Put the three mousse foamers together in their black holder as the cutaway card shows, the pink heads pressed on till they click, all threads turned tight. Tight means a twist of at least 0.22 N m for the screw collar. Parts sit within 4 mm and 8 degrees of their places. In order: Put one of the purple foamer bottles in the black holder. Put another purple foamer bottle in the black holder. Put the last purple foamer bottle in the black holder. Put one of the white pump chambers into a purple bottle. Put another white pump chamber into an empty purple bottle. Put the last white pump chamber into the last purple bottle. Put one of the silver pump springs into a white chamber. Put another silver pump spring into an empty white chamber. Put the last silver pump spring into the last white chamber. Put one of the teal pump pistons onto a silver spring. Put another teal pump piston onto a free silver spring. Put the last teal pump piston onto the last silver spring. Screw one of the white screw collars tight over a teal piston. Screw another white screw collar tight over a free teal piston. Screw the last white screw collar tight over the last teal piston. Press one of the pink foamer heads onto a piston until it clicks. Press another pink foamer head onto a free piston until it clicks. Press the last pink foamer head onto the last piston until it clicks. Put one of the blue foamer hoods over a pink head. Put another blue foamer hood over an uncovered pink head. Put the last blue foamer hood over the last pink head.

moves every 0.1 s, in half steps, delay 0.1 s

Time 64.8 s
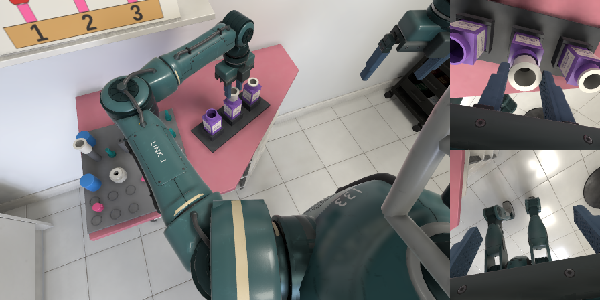C564 R588588338499600500600501503110e655544305 L505638369500600500574500567037e456581314

L500510500
L500512500
L500512500
L500510500
L500510500
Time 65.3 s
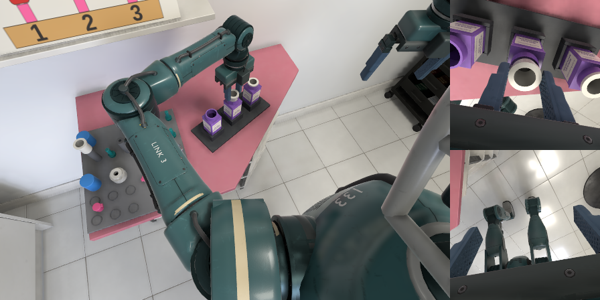C564 R588588338499600500600501503110e655544305 L505641369500600500574500567037e456583314

L500510500
L500510500
L500508500
hold
L500502500
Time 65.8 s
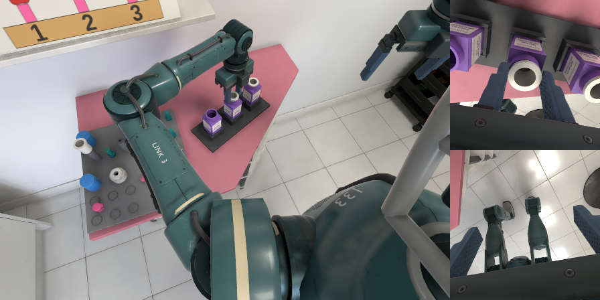C564 R588588338499600500600501503110e655544305 L505643369500600500574500567037e456584314

hold
hold
L500500500500500500511
hold
hold
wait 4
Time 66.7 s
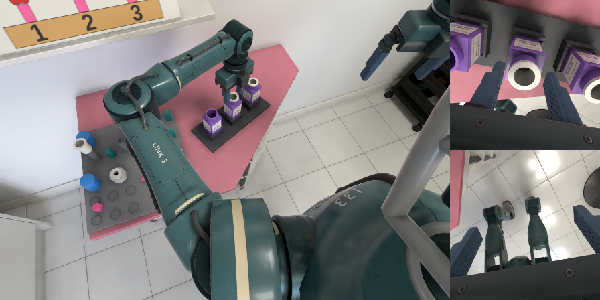C564 R588588338499600500600501503110e655544305 L505643369500600500574500567048e456584314

hold
L493486497
L478462493
L453454483500500500503
L426468471e445484456
L406486464e435492443
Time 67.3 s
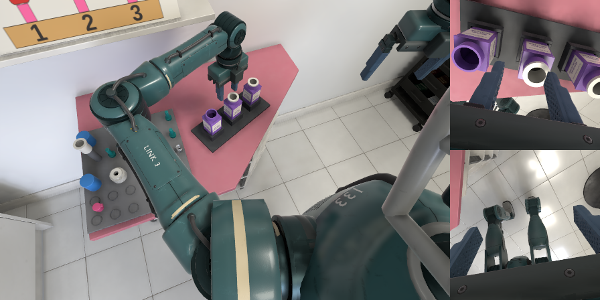C564 R588588338499600500600501503110e655544305 L498637366500600500574500567051e452581311

L399494463e436494436
L399498463
L402498463
L402496463
L400498461498500499500
